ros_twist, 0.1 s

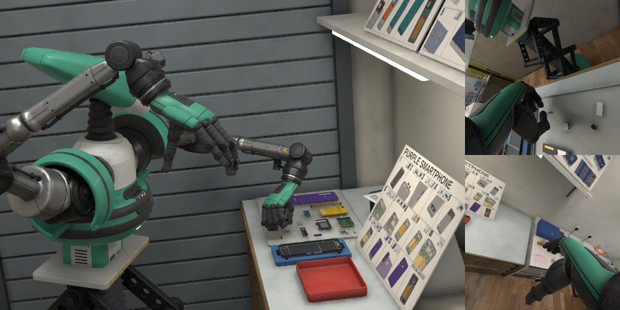R 414 -413 1301, 0 0 -100, 100 0 0, 96, tips 15 -12 123, 21 106 124, 4 106 125, -13 107 122, -28 104 102. L 380 336 878, 14 -13 -98, 69 73 0, 1, tips 18 -35 106, 19 -59 108, 6 -43 74, -10 -40 66, -22 -39 60. Base. Camera 797 -1554 1650, -26 93 -27, 96 25 -9

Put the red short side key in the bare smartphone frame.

right_twist: {linear: {x: 0.000, y: 0.000, z: 0.000}, angular: {x: 0.00, y: 0.00, z: 0.00}}
right_gripper: {position: 0.096}
right_thumb: {thumb_x: 0.000, thumb_y: 0.000, thumb_z: 0.000}
right_index: {index_x: 0.000, index_y: 0.000, index_z: 0.000}
right_middle: {middle_x: 0.000, middle_y: 0.000, middle_z: 0.000}
right_ring: {ring_x: 0.000, ring_y: 0.000, ring_z: 0.000}
right_little: {little_x: 0.000, little_y: 0.000, little_z: 0.000}
left_twist: {linear: {x: 0.002, y: -0.006, z: -0.002}, angular: {x: 0.26, y: 0.13, z: -0.54}}
left_gripper: {position: 0.001}
left_thumb: {thumb_x: 0.000, thumb_y: 0.000, thumb_z: 0.000}
left_index: {index_x: 0.000, index_y: 0.000, index_z: 0.000}
left_middle: {middle_x: 0.000, middle_y: 0.000, middle_z: 0.000}
left_ring: {ring_x: 0.000, ring_y: 0.000, ring_z: 0.000}
left_little: {little_x: 0.000, little_y: 0.000, little_z: 0.000}
cmd_vel: {linear: {x: 0.000, y: 0.000}, angular: {z: 0.00}}
